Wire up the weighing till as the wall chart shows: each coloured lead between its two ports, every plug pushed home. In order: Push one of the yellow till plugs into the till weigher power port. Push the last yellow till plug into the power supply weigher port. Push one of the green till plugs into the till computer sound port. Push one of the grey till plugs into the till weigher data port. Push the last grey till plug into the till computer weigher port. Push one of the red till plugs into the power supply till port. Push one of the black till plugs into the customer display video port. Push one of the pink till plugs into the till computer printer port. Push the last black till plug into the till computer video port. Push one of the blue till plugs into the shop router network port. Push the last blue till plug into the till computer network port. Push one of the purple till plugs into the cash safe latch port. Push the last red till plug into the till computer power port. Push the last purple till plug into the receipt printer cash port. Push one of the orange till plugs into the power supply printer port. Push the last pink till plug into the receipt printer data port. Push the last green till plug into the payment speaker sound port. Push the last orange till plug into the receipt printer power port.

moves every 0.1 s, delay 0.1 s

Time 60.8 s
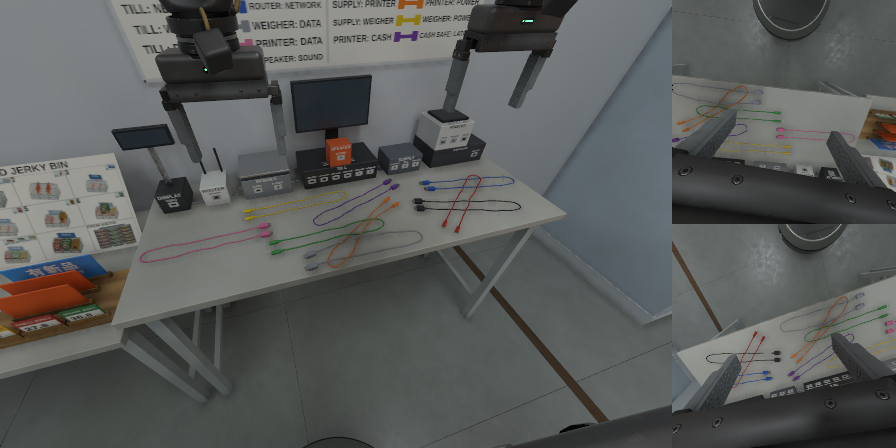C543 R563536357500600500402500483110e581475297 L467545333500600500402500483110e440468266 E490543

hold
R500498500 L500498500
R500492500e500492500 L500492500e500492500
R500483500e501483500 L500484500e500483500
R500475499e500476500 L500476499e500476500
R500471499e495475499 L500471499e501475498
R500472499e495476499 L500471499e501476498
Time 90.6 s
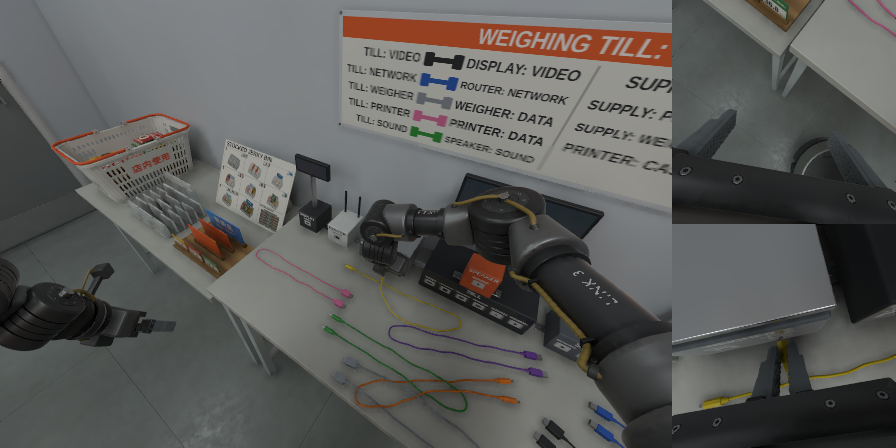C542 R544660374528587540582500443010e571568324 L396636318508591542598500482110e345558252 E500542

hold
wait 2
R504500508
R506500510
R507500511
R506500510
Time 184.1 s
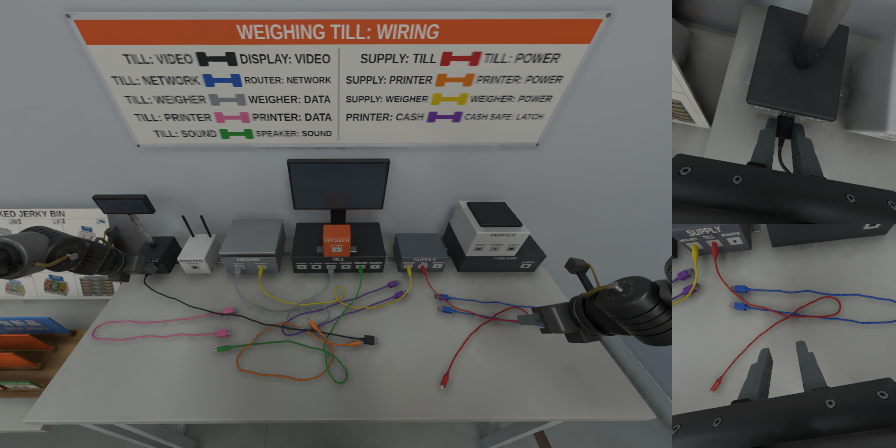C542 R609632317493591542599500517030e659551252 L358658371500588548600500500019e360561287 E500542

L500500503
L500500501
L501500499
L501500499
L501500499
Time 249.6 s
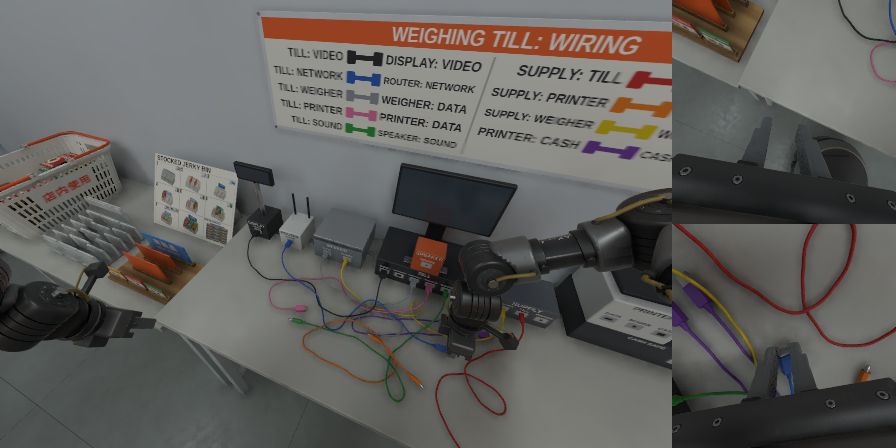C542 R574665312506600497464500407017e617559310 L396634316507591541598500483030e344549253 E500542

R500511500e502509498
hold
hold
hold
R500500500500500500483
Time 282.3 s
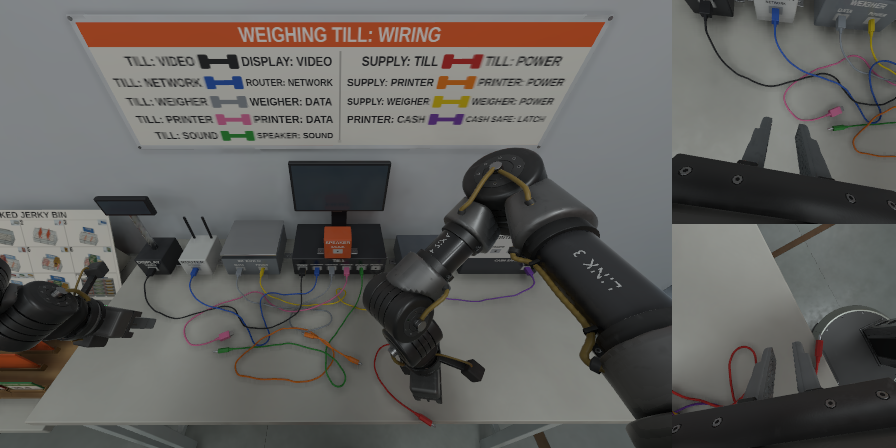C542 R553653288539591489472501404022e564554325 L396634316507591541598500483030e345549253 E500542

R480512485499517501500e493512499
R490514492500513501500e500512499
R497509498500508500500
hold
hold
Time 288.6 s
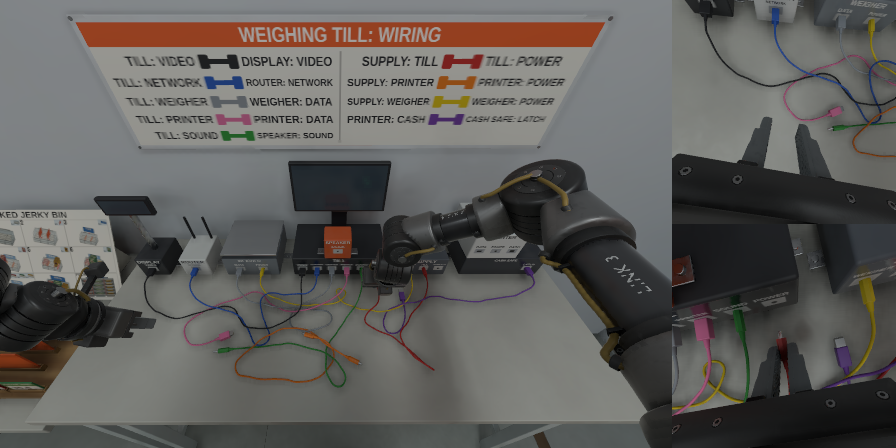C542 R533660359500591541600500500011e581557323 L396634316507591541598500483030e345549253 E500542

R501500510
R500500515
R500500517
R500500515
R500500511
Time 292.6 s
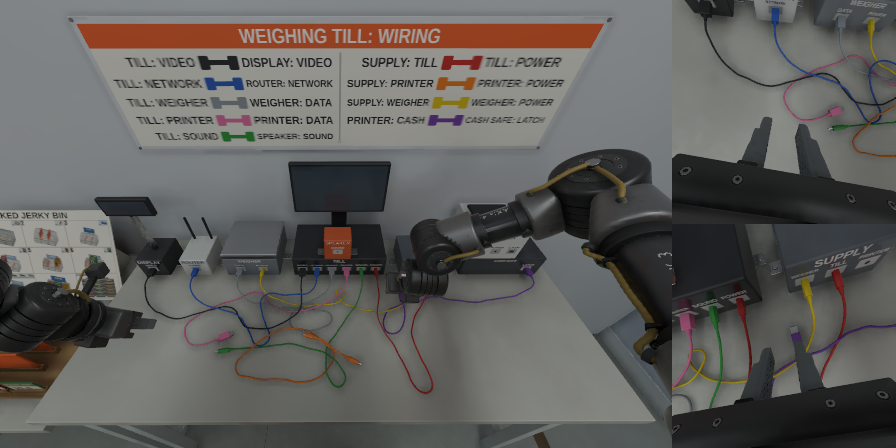C542 R548652349501588548600501496026e595551321 L396634316507591541598500483030e344549253 E500542

R507516496502501499500e505518497
R501511499e499508501
Re498503500
hold
hold
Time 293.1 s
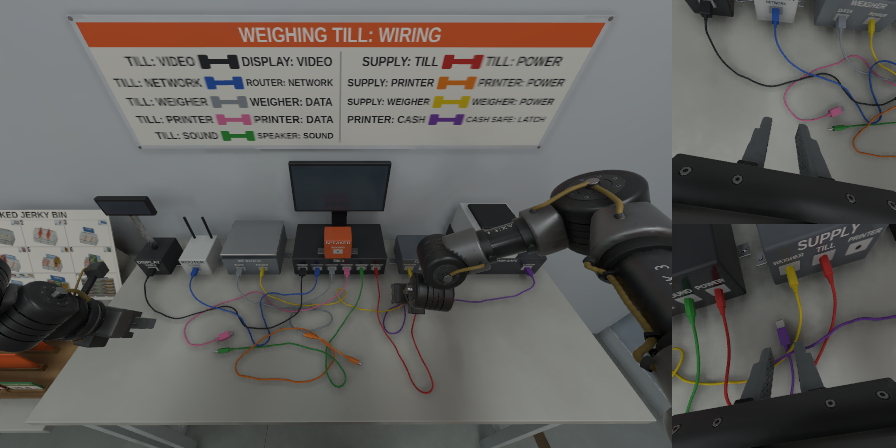C542 R551658347503587550600500495026e599558319 L396634316507591541598500483030e345549253 E500542

hold
hold
R499501505500500500496
R499502511501499500500
R500504517501498500500
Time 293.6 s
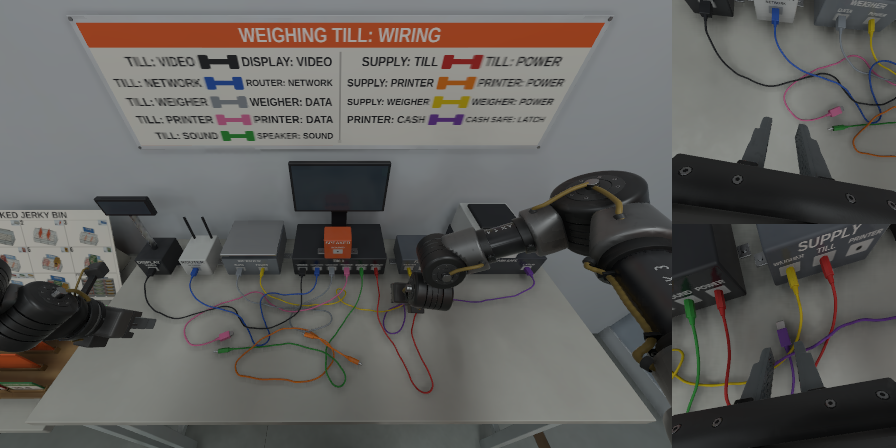C542 R551658347503587550600500495026e599558319 L396634316507591541598500483030e345549253 E500542

R501505519500498500500
R500508519500498501500
R500511517500498501500
R500516510500498500500
R500518502500498500500
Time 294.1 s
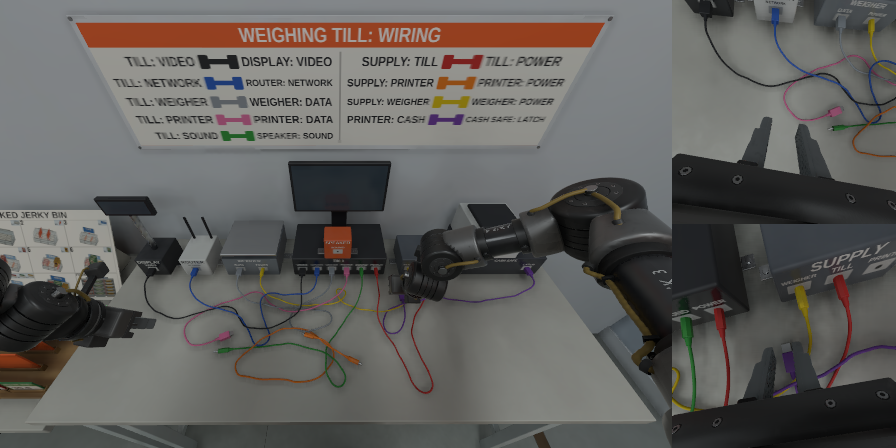C542 R551662357501587550600500498022e600561318 L396634316507591541598500483030e345549253 E500542

R500515493500498500500e507520494
R500508488500498500500
R501503487500498500500
R500500490
hold
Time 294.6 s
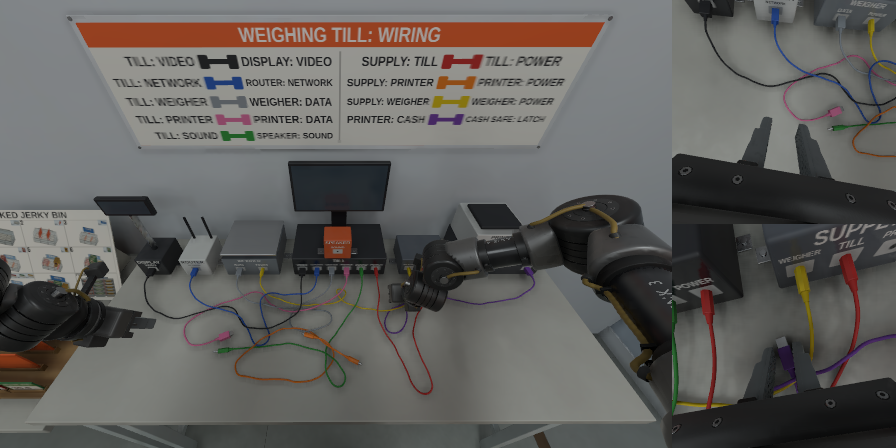C542 R551667354500587550600500501022e602567316 L396634316507591541598500483030e344549253 E500542

hold
hold
R500500500500500500478
hold
hold
hold
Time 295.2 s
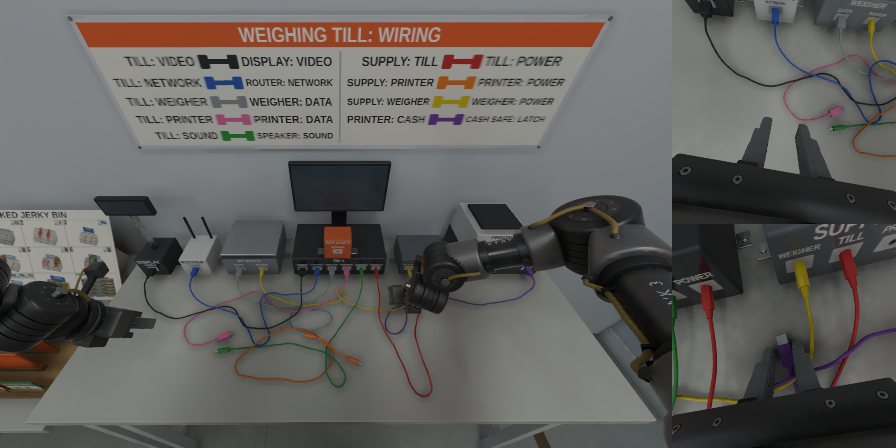C542 R551667352499587550600500502022e602567316 L396634316507591541598500483030e345549253 E500542

hold
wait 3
R498499505
R496499511
R495500515
R496501513500500500510
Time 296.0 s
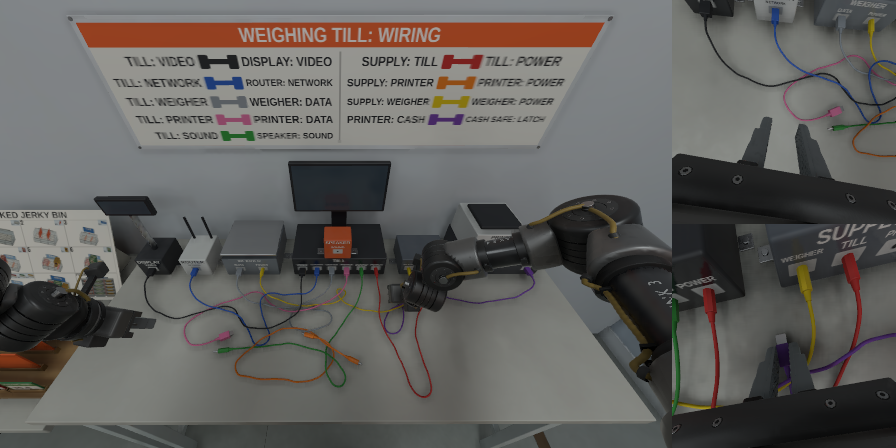C542 R550667354499587550600500502014e601567317 L396634316507591541598500483030e345549253 E500542

R498500508500500500505
hold
R500500500
R500500499
R500500496
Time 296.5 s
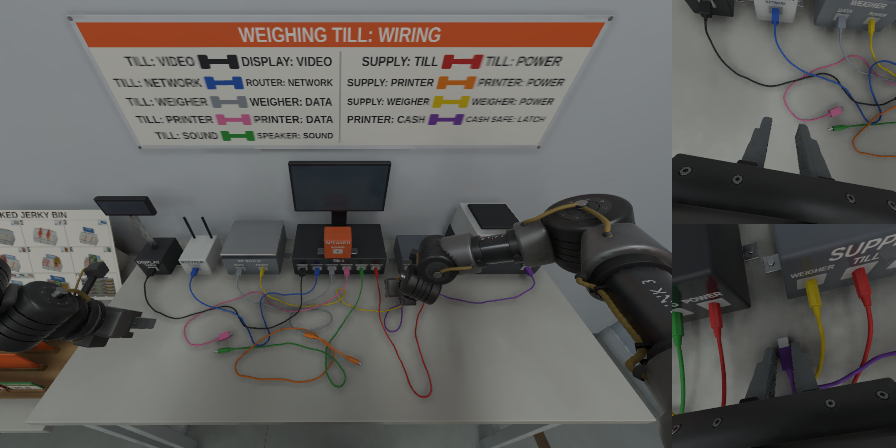C542 R549667358499587550600500502019e600567317 L396634316507591541598500483030e345549253 E500542

R500500494
hold
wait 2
R500500500500500500481
hold
hold
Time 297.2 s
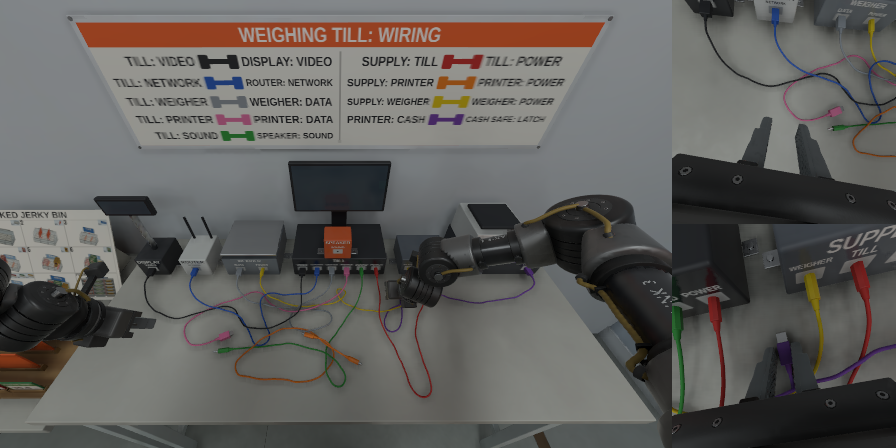C542 R549667356499587550600500502019e600568317 L396634316507591541598500483030e345549253 E500542

hold
hold
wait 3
R500492500
R501483499
R503470498
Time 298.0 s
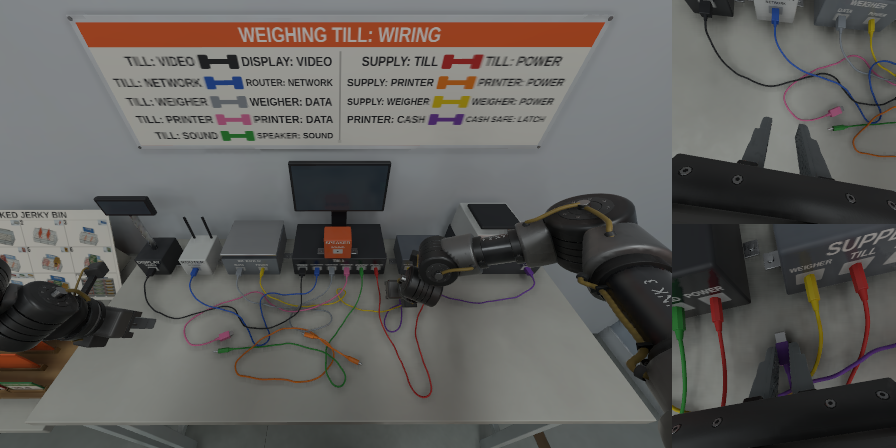C542 R549665356499587550600500502014e600567317 L396634316507591541598500483030e345549253 E500542

R506462493e509471500
R513457485e515467496
R522458476e525467492
R534464473e536471484
R543470475e544475475
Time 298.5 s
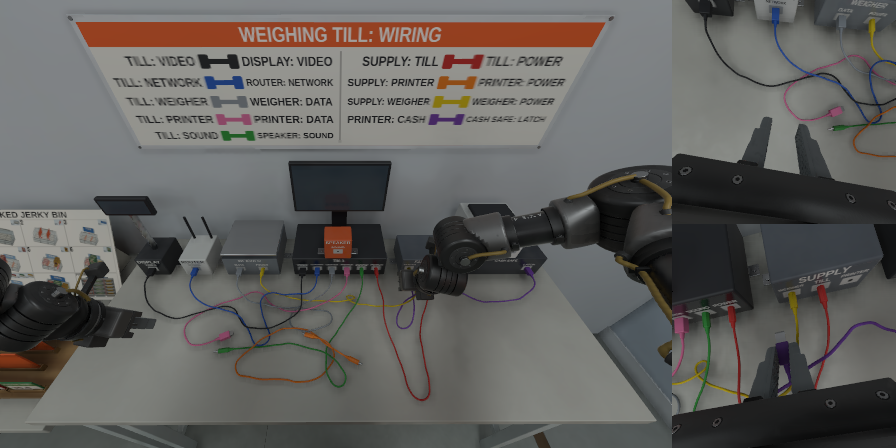C542 R555647349499586550600500502014e608554315 L396634316507591541598500483030e345549253 E500542

R552480480e553484466
R556487486e557492457
R558493493500501500500e556499453
R558497497e552504449
R560499500e547504446
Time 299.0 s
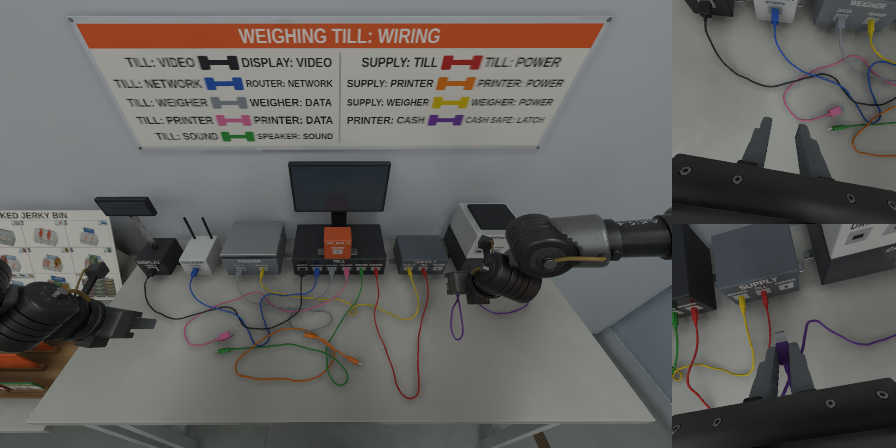C542 R581639342500587550600500501014e632548298 L396634316507591541598500483030e344549253 E500542

R560500500
R560500500
R559501500
R560502501
R559502503
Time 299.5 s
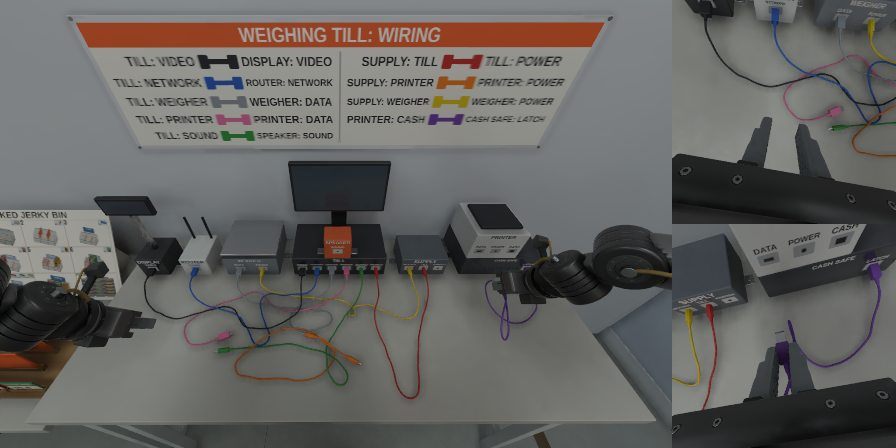C542 R610639342500587550600500501014e651550273 L396634316507591541598500483030e344549253 E500542

R554502512e510500480
R545502524
R528501533
R512501534500501500500
R502499528
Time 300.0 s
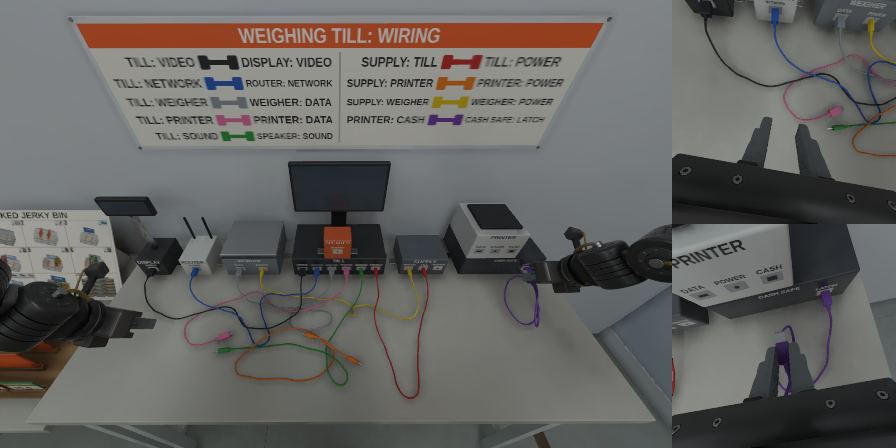C542 R631640352499587550600500501014e655551265 L396634316507591541598500483030e344549253 E500542

R500499519
R500499509
R500499503
R500500500
hold
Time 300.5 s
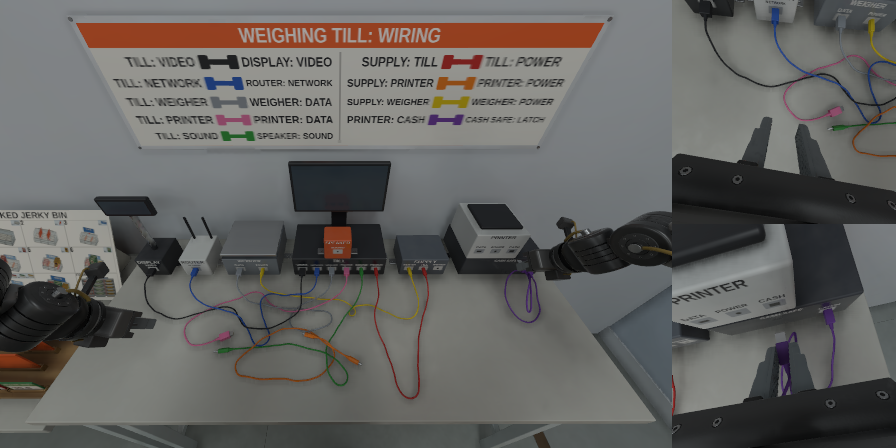C542 R632640358500587550600500500014e652551272 L396634316507591541598500483030e345549253 E500542

hold
R500500505
R500500511
R500500517
R500500518
R500500515
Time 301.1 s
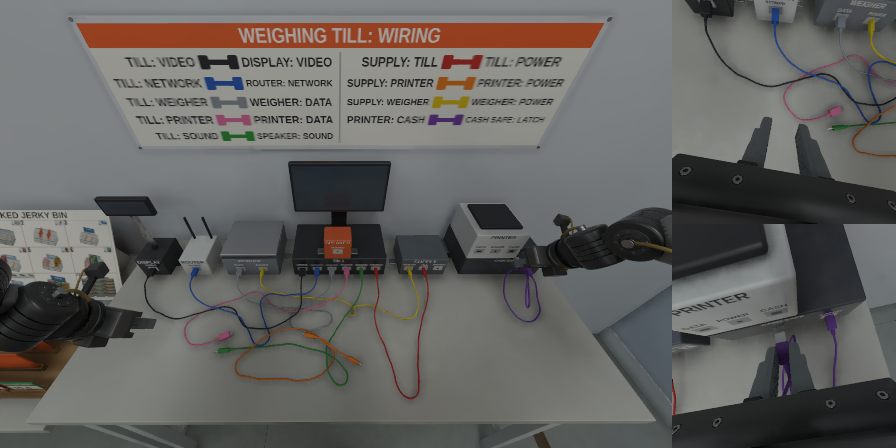C542 R632640362500587550600500500014e650551275 L396634316507591541598500483030e344549253 E500542

R500499511
R500499507
R500499506
R500500505
R500500506
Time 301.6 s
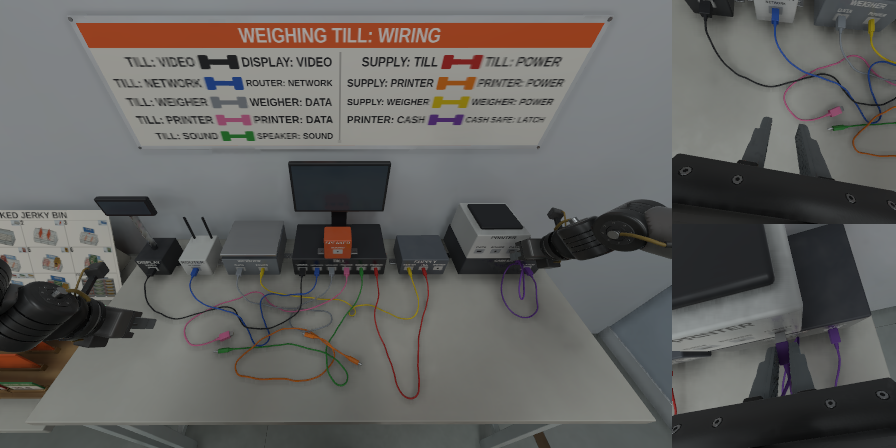C542 R632640368500587550600500500014e647551280 L396634316507591541598500483030e344549253 E500542

R500500506
R500500506
R500500506
hold
hold
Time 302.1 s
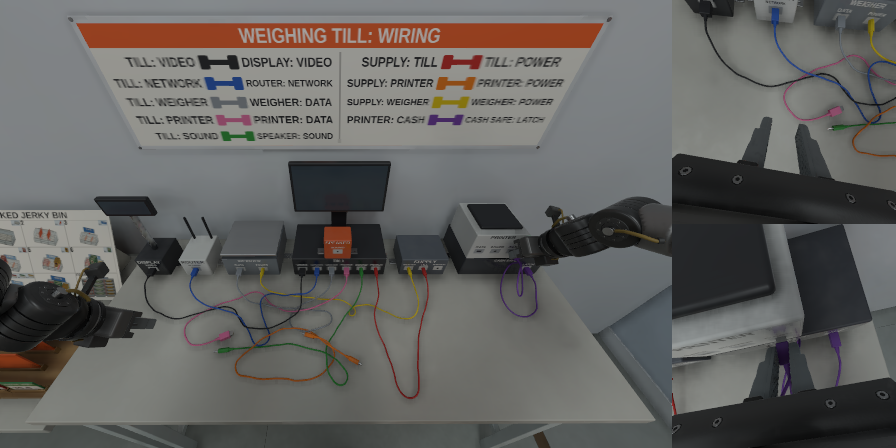C542 R632640369500587550600500500014e646551282 L396634316507591541598500483030e345549253 E500542

R500500508
R500500512
R500500514
R500500516
hold
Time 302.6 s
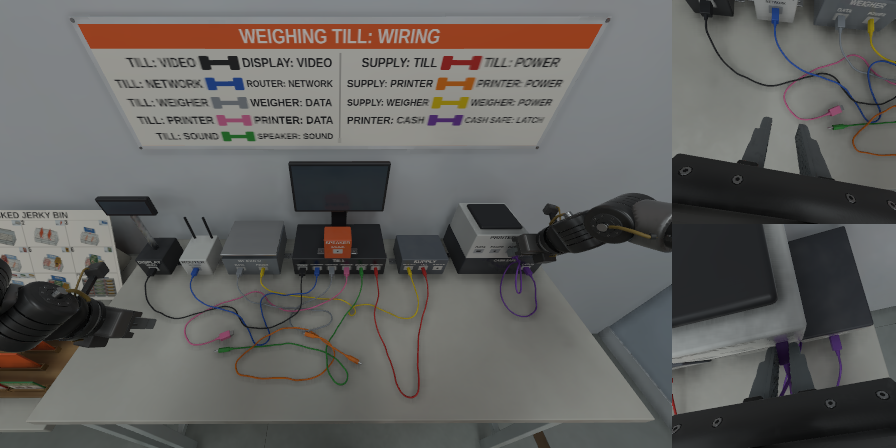C542 R632640372500588548600500500014e645551284 L396634316507591542598500483030e345549254 E500542

R500500511
R500500507
R499500503e503498497 L500501502
R500500500e504498495 L500501502
R500500499e504499496
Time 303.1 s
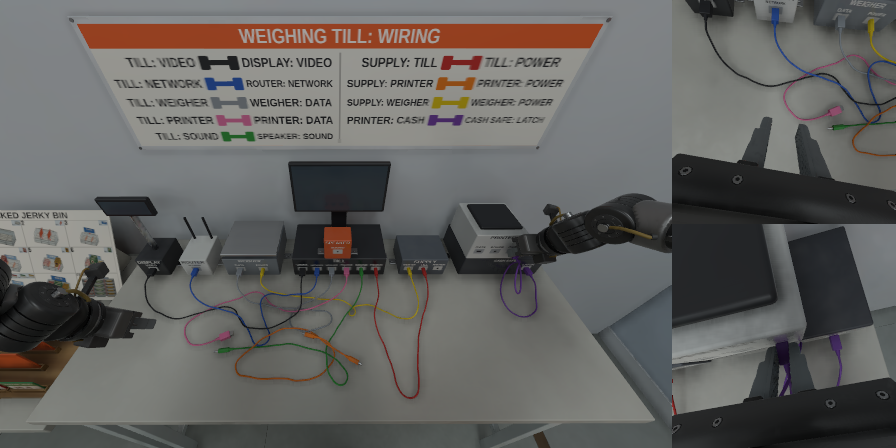C542 R632641371500587549600500500014e645551284 L396634316507591541598500483030e345549253 E500542

R499500499e503501497
Re501500499
hold
R499500499 L500500500
L500500500
R500500498500500500511
